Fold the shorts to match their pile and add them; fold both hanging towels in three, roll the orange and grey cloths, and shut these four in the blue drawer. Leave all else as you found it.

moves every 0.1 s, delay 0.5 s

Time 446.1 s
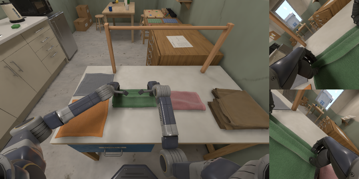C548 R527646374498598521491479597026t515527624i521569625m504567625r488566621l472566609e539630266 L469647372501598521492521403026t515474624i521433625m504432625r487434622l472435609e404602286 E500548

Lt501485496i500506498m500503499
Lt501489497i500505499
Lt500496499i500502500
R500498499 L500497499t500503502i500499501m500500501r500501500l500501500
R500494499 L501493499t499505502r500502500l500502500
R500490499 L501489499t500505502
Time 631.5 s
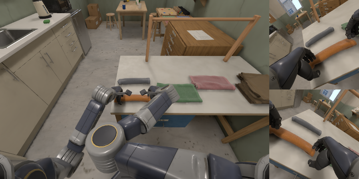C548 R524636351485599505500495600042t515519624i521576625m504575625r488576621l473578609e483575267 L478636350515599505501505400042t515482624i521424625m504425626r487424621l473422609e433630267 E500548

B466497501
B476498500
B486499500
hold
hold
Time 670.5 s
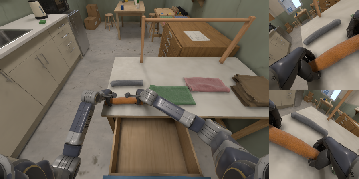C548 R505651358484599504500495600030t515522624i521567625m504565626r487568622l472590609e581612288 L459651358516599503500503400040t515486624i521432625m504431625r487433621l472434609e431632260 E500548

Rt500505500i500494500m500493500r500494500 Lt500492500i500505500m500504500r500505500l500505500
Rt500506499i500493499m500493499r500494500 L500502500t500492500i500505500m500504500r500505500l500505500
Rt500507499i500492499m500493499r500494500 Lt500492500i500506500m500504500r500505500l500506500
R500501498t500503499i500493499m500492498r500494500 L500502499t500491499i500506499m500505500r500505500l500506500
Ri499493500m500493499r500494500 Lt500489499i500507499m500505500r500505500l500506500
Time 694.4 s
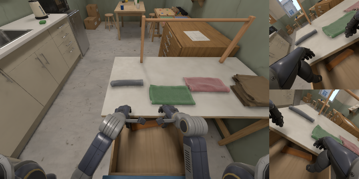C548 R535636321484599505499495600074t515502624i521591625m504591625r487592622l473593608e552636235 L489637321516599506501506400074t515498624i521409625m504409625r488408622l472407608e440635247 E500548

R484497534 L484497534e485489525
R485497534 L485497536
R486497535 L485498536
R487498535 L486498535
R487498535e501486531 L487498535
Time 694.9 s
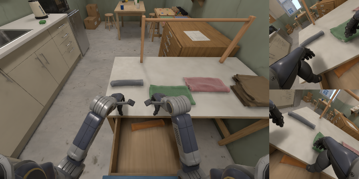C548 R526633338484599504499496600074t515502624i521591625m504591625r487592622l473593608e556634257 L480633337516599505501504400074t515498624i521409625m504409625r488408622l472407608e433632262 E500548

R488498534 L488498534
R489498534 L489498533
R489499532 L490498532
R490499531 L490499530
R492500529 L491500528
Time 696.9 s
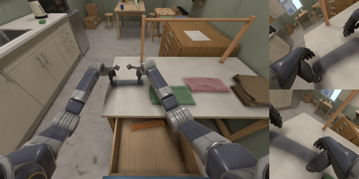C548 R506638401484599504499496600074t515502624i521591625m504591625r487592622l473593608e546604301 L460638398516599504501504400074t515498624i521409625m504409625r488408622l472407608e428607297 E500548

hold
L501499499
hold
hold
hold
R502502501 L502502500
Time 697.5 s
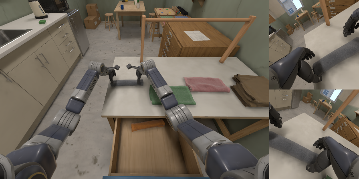C548 R506638401484599504499495600074t515502624i521591625m504591625r487592622l473593608e546604301 L460638399516599505501505400074t515498624i521409625m504409625r488408622l472407608e428607297 E500548

R503505502 L503504501
R504507502 L504506501
R504507502 L503508501
R503508501 L503509501
R502509500 L502509500
R501510499 L501510499
R500511499 L500511499
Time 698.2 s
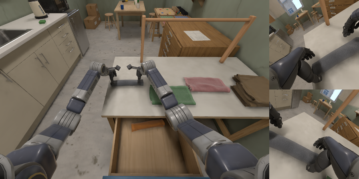C548 R507640402484599504499495600074t515502624i521591625m504591625r487592622l473593608e546604302 L461640399516599505501505400074t515498624i521409625m504409625r488408622l472407608e429607297 E500548

R500510499 L500510499
R500510499 L500509499
R500508499 L501508499
R501506498 L501507499
R501503498
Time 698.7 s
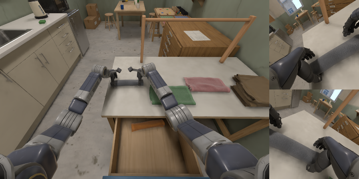C548 R508645403484599504499495600074t515502624i521591625m504591625r487592622l473593608e546605301 L462645400516599505501505400074t515498624i521409625m504409625r488408622l472407608e430608297 E500548

L500500499
hold
hold
hold
hold
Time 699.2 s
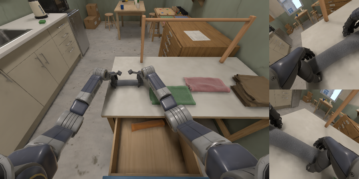C548 R508650403484599504499495600074t515502624i521591625m504591625r487592622l473593608e546605301 L462650400516599505501505400074t515498624i521409625m504409625r488408622l472407608e431609296 E500548

L500498498
hold
hold
R501499499 L500499499
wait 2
L501500499
R500500498 L501502499
R500501498 L501502499
L501502499
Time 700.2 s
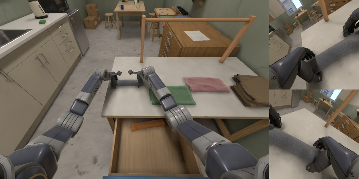C548 R508650403484599504499495600074t515502624i521591625m504591625r487592622l473593608e546605301 L462649400516599505501505400074t515498624i521409625m504409625r488408622l472407608e431609296 E500548

L501502499
R500501499 L501503498
hold
Lt501499501
hold
hold
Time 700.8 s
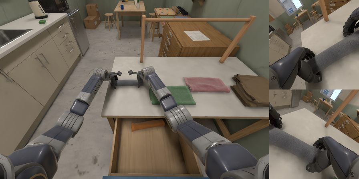C548 R508650403484599504499495600074t515502624i521591625m504591625r487592622l473593608e546605301 L462650400516599505501505400074t514498624i521409625m504409625r488408622l472407608e431609296 E500548

Rt500507501i500496500m500496501r500497500l500496501 Lt501496500i500504500m500504500r500504500l500504501
Rm500495500r500496500l500495501 Lt501497500i500505500m500505500r500505500
Rt500507500i500495500m500495500l500495501 Li500505500m500505500l500504501
R501500499i500495500m500495500r500496500l499498500 L500503499t501496500i500505500m500505500r500505500l500507500
Rt500503500i500495500m500495500r500496500l499501499 Lt501495500i500505500m500505500r500505500
Rt500504500i500495500m500495500r500496500l499503498 Li500505500m500505500r500505500l500505500
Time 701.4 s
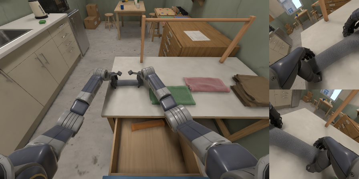C548 R508650403484599504499495600073t515502624i521591625m504591625r487591622l473592608e546605301 L462650400516599505501505400073t514498625i521409625m504409625r488409622l472408608e431609297 E500548

Rt500505500i500495500m500495500r500495500l499504498 Li500505500m500505500r500505500l500506500
Ri500495500m500495500r500495500l499504498 Lt500494500i500505500m500505500r500505500l500506500
R500501499t500505500i500495500m500495500r500495500l499507498 Lt500494500i500505500m500505500r500505500l500506500
Rt500505500i500495500m500495500r500495500l499508498 Lt500493500i500505500m500505500r500505500l500506500
Ri500495500m500495500r500495500 Lt500493500i500505500m500505500r500505500l500506500
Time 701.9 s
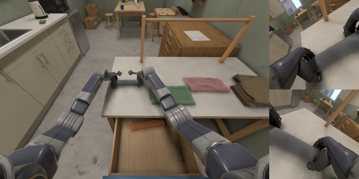C548 R508650403484599504499496600059t515509624i521583625m504582625r487585622l473582611e546605301 L462650400516599504501504400064t515497624i521418625m504418625r488417622l473417609e431608297 E500548

R500502500t500505500i500495500m500495500r500494500 L500502499t500493500i500505500m500505500r500505500l500506500
Rt500505500i500495500m500495500r500494500 Lt500493500i500505500m500505500r500505500l500505500
Ri500495500m500495500r500494500 Lt500492500i500505500m500505500r500505500l500505500
Rt500505500i500495500m500495500r500494500 Lt500492500i500505500m500505500r500505500l500505500
R501501499t500505500i500494500m500495500r500494500 Li500505500m500505500r500505500l500505500
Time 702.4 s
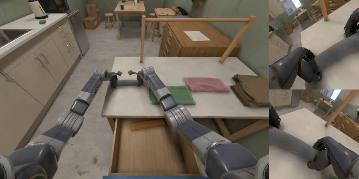C548 R508650403484599504499496600045t515514624i521574625m504574625r487577622l472590609e546605301 L462650401516599504501504400053t515494624i521426625m504426625r488425622l473427609e431608297 E500548

Rt500505500i500494500m500495500r500494500 Lt500493500i500505500m500505500r500505500l500505500
Rt500505500i500494500m500495500r500494500 L501503499t500493500i500505500m500505500r500505500l500505500
R500502499t500505500i500494500m500495500r500494500 Lt500492500i500506500m500505500r500505500l500505500
Rt500506500i500494500m500495500r500494499 Li500506500m500505500r500505500l500505500
Rt500506500i500494500m500495500r500494499 L500503499t500492500i500506500m500505500r500506500l500505500
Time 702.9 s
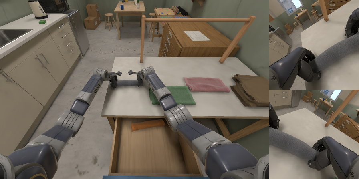C548 R508650403484599504499496600035t515517625i521568626m504567625r487568622l472590609e546605302 L462650401516599505501505400040t515488624i521432626m504433625r488432622l473434609e431609297 E500548

Rt500507500i500493500m500495500r500494500 Lt500492500i500506500m500505500r500506500l500505500
Rt500508500i500493500m500495500 Lt500492500i500507500m500505500r500506500l500505500
Rt500508499i500492499m500494500r500495500 Lt500492500i500507500m500506500r500506500l500505500
R501502499t500510499i500490498m500494499r500494500 Lt500491500i500508499m500506500r500506500l500505500
Rt500505499i500490497m500494499r500494500 Lt500495499i500510497m500506499r500506499l500505500
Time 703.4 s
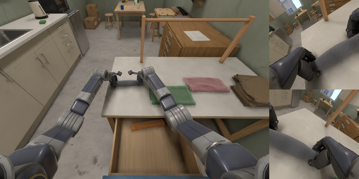C548 R508650403484599504499495600024t515520625i521560626m504560625r488559621l472590609e546605302 L462650401516599505501505400028t515483624i521440626m504440625r488440622l472442609e431609297 E500548

R501502498i500495498m500493499r500494500 Lt500496499m500507499r500506499
Li499505499m500507499
Rm500494499 Li499502500m500506500r500503500
Rt501515497i499492497m500497498 Lt500492499m500501499
Rt503532491i498483494m500494496l501499500 Lt501475495i499512496m500505497
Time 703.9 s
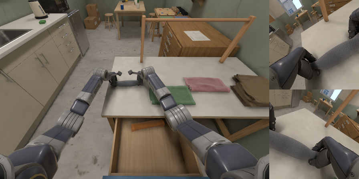C548 R508650403484599505499495600017t514521625i522554627m504554626r488551622l472590609e546605301 L462650401516599506501506400017t515479625i522448626m504446626r487449622l472450609e431609297 E500548

Rt505546481i497476489m501490493l501498501 Lt504459486i498521491m501511494
R501502499t506547478i497474487m501488493r500499500 Lt506450478i497526487m501514493
Rt507546478i496474487m501487493l500497501 Lt506453477i496525486m501514493
Rl500498501
Rt507544478i497473486m501486493 L499504499t507454477m500514493
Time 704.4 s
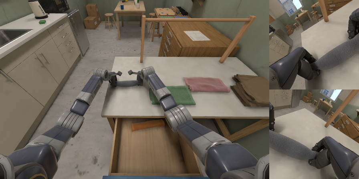C548 R508650403484599505499495600013t514523625i522553626m504551625r488548622l472590609e546605301 L462650401516599506501506400014t515478625i521450626m504449626r487452622l472452609e431609297 E500548

Rt508546477i496472485m503485493 Lt506454477
Rl500501500
Rm503485492
Rm502484492
hold
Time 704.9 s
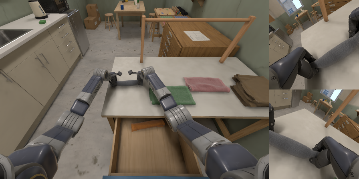C548 R507650403484599505499495600008t513528624i521551626m501551625r487548623l472587610e546605302 L462650401516599505501505400006t515472624i522451625m505451625r487452622l472452609e431609297 E500548

hold
R501501497 L499501498
R502498497 L499498497499501500500
R502494497 L499494496t506454477
R502491496 L499490496m501515492
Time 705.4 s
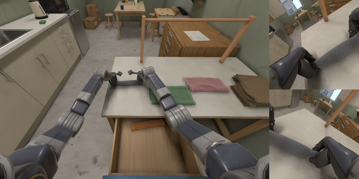C548 R507650403484599505499495600008t514528624i522551626m503550626r487548623l472588610e546605302 L462650401516599505501505400006t515472624i522451625m505451625r487452622l472452609e431609297 E500548

R502488495499501500500 L500488496
R502488495 L501488496t506457479i496524487m501514492
R502488497 L500488496t504463485i497520490m502512494
R502490497t507547476 L500489497499500500500t503471491i497516493m502509496
R502491497 L500490497t503475493i498514494m502508496
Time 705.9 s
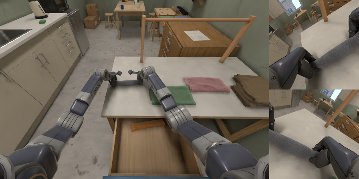C548 R508648402484599505499495600008t514528624i522551626m503550627r487548623l472588610e546606300 L462648399516599504500504400006t515471624i522451625m504451626r487452622l472452609e431609296 E500548

R502492497 L501491497t503470490i497517493m503509496
Lt503464487i495518492m500511494
Lt504460483i494519490m500512493
L500499499t505457480i495523488m501513492
Lt506454477i496525487m503514492
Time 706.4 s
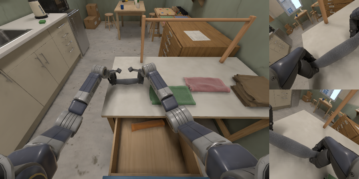C548 R509643400484599504500496600008t513528624i522551626m503550627r487548623l472588610e547606300 L463643398516599504500504400007t515472625i524450626m505451627r487452622l472452609e430608296 E500548

Lt506453475i496527485m502515491
hold
hold
hold
R501496492 L500497493
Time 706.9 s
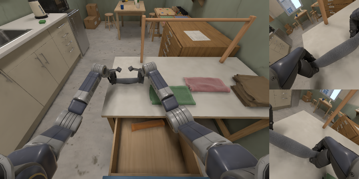C548 R509642400484599504500496600008t513528624i522551626m503550627r487548623l472588610e547606300 L463642398516599504500504400006t515471625i522449626m503451626r487452622l472452609e430608296 E500548

R501494486 L500494486
R501493483 L500493482
R501492482 L501493482501500501500
R502493481500499499500 L501492481
R502494480 L501493480500500500500
R502493479501500500500 L502493479
R503493478 L502493479500500500500
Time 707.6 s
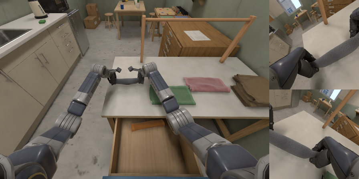C548 R509640397484599504500496600008t513528624i522551626m503550627r487548623l472588610e548610297 L463640394516599504500504400005t515470625i522449626m504450627r487452622l472452609e428611293 E500548

R503495477 L502494477
R503496477 L503496476500500500500e496508487
R504498476 L503498476
R504499475 L504499475
R505499474 L505499474
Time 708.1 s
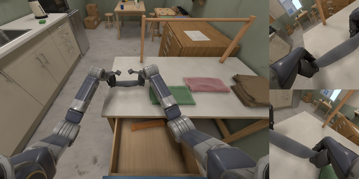C548 R509636386485599505500495600008t513528624i522551626m503550627r487548623l472588610e551617291 L463637384515599505500505400005t515470625i522449626m504450627r487452622l472452609e427616287 E500548

R505499473 L505499473
R505499472 L505499472t506456479i496526487m502515492
R506499471 L505499471t506456477i496526486
R507499470 L506499470t505462483i497523489m502513493
R507499470 L507499470t504468488i497518491m502510494
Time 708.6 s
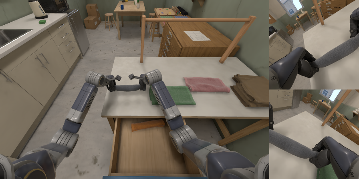C548 R511635374485599505500495600008t513528624i522551626m503550627r487548623l472588610e553623282 L465635371515599506501506400005t515470625i522449626m504450627r487452622l472452609e427622278 E500548

R508499470 L508499470t504466487i497520491m503511494
R509500470 L508499470t505462483i497522489m503512493
R509500470 L509500470t504463484
R510499471 L510500471t504462483
R512499472 L511499471t504458481i496524488m497513493
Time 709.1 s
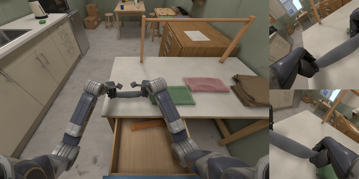C548 R514635359485599505500494600008t513528624i522551626m503550627r487548623l472588610e554630271 L468635356515599506501506400006t514471625i521449626m502451627r487452622l472452609e430629268 E500548

R513500472 L512499472t504462483i496522489m496512493
R514501473 L514500473t504463484
R516501473 L515501473t504462484m501513493
R518502472 L518502472t504459481i496524488m497514493
R520503471 L520504471t505455477i495526486m498515491
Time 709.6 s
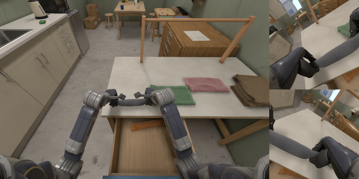C548 R519635343485599505500494600008t513528624i522551626m503550627r487548623l472588610e555634257 L473635341515599506501505400006t516471625i522449626m509450627r487452622l472452609e435633256 E500548

R522505472 L521505472t506454475i495527485m502516490
R522507473 L522506473t506456478i496526486m503515491
R521508476 L521508476t505463484i497522489m502513493
R521508479 L520509479t505459481i496524488
R519509483 L518510483t506455477i496526486m502515491
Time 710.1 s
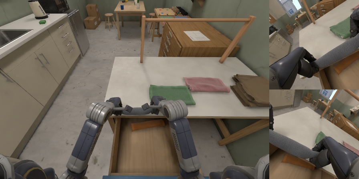C548 R528636327484599505500495600008t513528624i522551626m503550627r487548623l472588610e554636240 L482636324515599505501505400005t515470625i522449626m503450627r487452622l472452609e442636243 E500548

R516511487 L516511487501500500500t505461483i497523489m502513493e508497480
R514516490501499499500 L514515489t504463484
R514521491502500500500e485490475 L513520491502500500500t505459481i496525488m502514492
R513525491502500500500e484488475 L512525492t506455477i496527486m504514492
R511528492502500500500 L511529492502501500500t507453475i496528485m504515491
